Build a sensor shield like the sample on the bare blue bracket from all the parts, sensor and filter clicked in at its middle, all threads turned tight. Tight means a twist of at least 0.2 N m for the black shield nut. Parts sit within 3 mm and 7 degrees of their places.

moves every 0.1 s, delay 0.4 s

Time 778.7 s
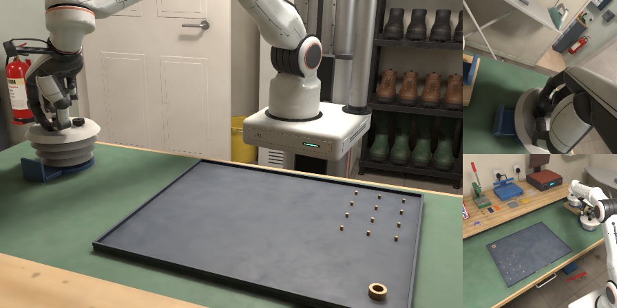C521 R399589507502600501436500577008t521545655i527585657m509563598r486558588l470558579e496502553

Rt496497499i502503499
Rt489500500i508500500
Rt485504500i514496500
Rt486506500i514494500
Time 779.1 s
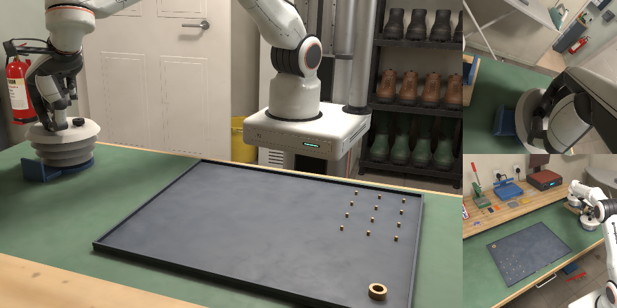C521 R399589506502600501436500577012t526542655i525588657m509563599r486558588l470558579e496503553

Rt492507500i507493499
Rt500507499i500493498
Rt504508499i495492498
Rt506506499
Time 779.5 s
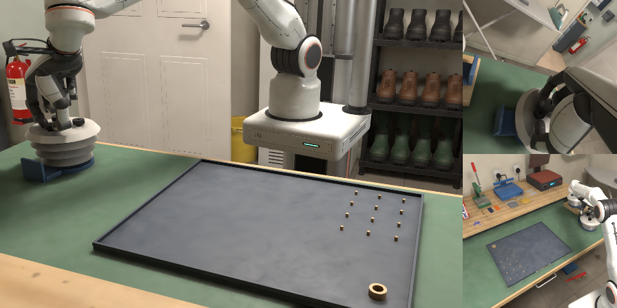C521 R399589506502600501436500577012t513542655i536588657m509563599r486558588l470558579e496503553

Rt505504499i496496499
Rt506503499i496497498
Rt507502499i495497498
Rt508502499i494498498
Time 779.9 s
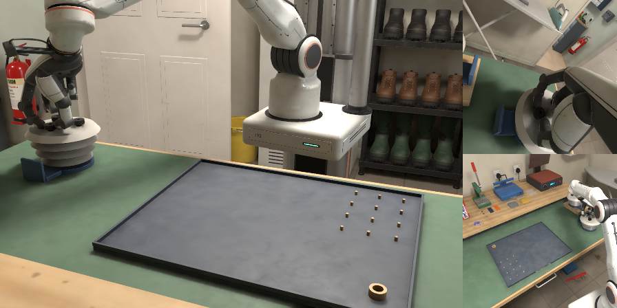C521 R399589507502600501436500577000t510550654i539580656m509563599r486558588l470558579e496503553

Rt510502498i494498498
Rt510503498i494497498
Rt510504497i495496497
Rt508505498i496495498
